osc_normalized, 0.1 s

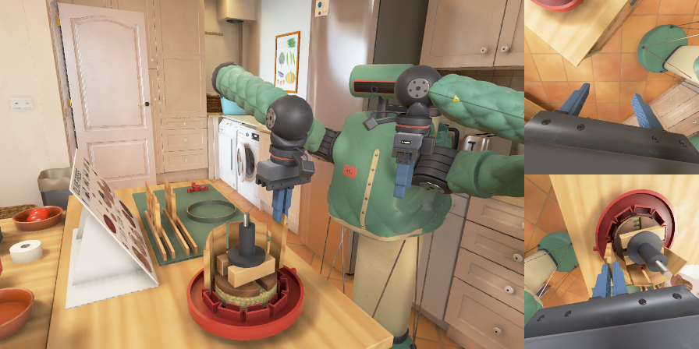R 719 198 200, 0 -8 -100, 100 -6 0, 6. L 493 343 260, 0 0 -100, -94 -34 0, 76. Base. Camera 1151 673 476, -60 -75 -28, -79 62 2

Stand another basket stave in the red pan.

[-0.002, 0.002, -0.021, 0.000, 0.000, 0.000, 1.00, 0.000, 0.000, 0.000, 0.000, 0.000, 0.000, -0.38, 0.000, 0.000, 0.000]
